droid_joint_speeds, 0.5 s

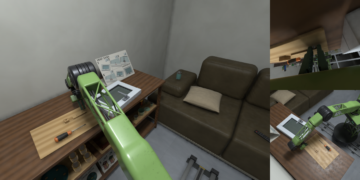R joints -13 66 60 1 99 1, 913 200 14, -69 -15 -71, 21 -98 0, 14. Torso joints 598. Camera 20 157 738, 75 -35 -56, -42 -91 0

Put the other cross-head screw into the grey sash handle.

[0.00, 0.00, 0.01, 0.00, -0.01, 0.00, 1.00, 0.000]
